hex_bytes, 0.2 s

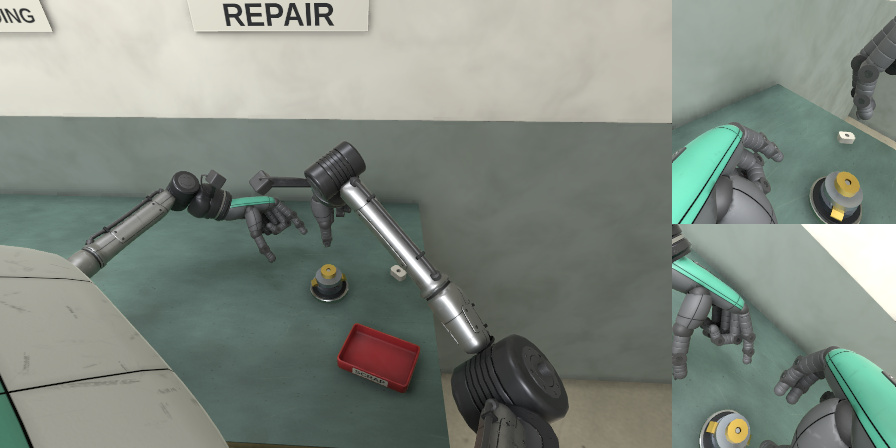R -28 512 570, 0 100 0, -6 0 100, 43, tips 15 18 124, 24 76 125, 6 76 125, -10 40 66, -22 39 60. L -112 594 623, 57 71 -42, -59 0 -80, 55, tips 15 1 124, 16 -95 126, 6 -43 74, -10 -40 66, -21 -39 60. Base. Camera 687, -1 66 75, 100 2 0

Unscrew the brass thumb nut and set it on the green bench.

8068078068008008008DA8008008008008008008008008008008008008008008008008008008008008006E2800800800800800800800800800800800800800800800800800800
